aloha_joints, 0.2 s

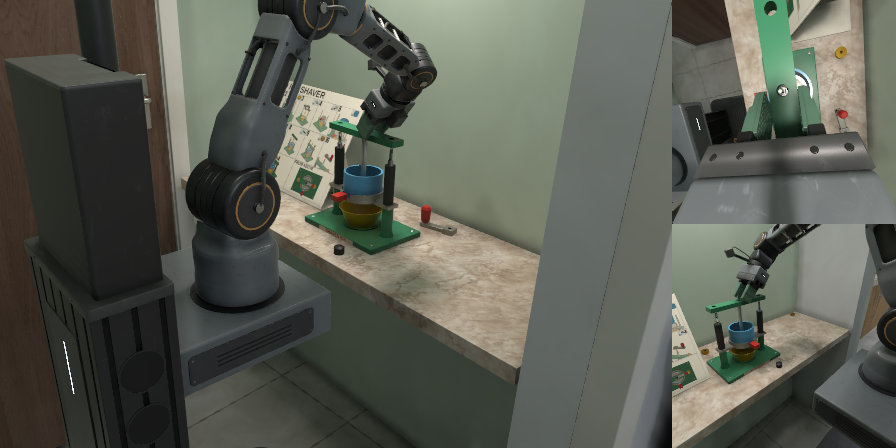R joints -5 20 98 43 65 77, 514 160 252, 0 62 -79, 100 -1 -1, 34. Torso joints 460. Base. Camera -402 -776 591, 60 69 -40, 76 -65 2
[-0.095, 0.353, 1.704, 0.743, 1.141, 1.336, 0.36, 0.460, 0.000, 0.000, 0.000]

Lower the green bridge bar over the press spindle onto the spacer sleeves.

[-0.095, 0.357, 1.708, 0.748, 1.135, 1.327, 0.00, 0.460, 0.000, 0.000, 0.001]
